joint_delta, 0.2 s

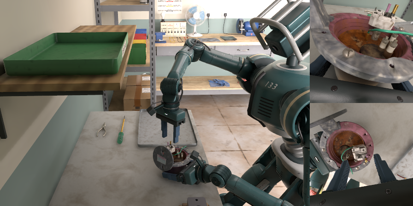R joints 111 10 -112 86 -67 74 28, 463 0 148, 0 1 -100, 65 -76 -1, 50. L joints 1 26 -33 116 -151 28 -5, 450 35 24, 70 -65 -29, -68 -74 2, 99. Torso joints 352. Base. Camera 568 956 703, -4 -92 -39, -100 5 -1

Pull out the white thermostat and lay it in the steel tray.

R493490499491496494500500 L500500500500500500500490 B500500500
